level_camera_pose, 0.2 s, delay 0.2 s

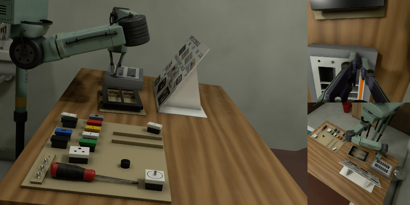R -119 387 1648, 1 100 0, -100 1 -10, 7. Base. Camera 454, 4 29 96, 99 -14 0
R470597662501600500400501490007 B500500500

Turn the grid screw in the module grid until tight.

R469596663500600500428500570000
